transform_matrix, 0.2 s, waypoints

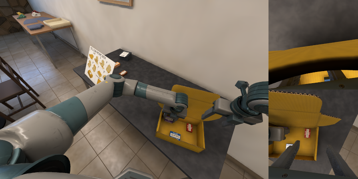R 470 -288 238, 26 -3 -96, -17 -99 -1, 78. L 545 -121 35, 16 -1 -99, -10 -99 0, 54. Base. Head 15 46. Camera 134 19 709, 67 18 -72, 26 -97 0
right matrix: 0.951 -0.166 0.262 0.470 -0.164 -0.986 -0.033 -0.288 0.264 -0.012 -0.965 0.238; gripper: 0.078
left matrix: 0.981 -0.104 0.164 0.545 -0.103 -0.995 -0.013 -0.121 0.165 -0.005 -0.986 0.035; gripper: 0.054
base: 0.000 0.000 0.000
head: 0.263 0.803

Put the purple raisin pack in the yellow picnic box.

right matrix: 0.971 -0.201 0.127 0.428 -0.200 -0.979 -0.025 -0.267 0.130 -0.001 -0.992 0.308; gripper: 0.082
left matrix: 0.979 -0.104 0.173 0.544 -0.102 -0.995 -0.018 -0.122 0.174 0.000 -0.985 0.022; gripper: 0.044
head: 0.260 0.803
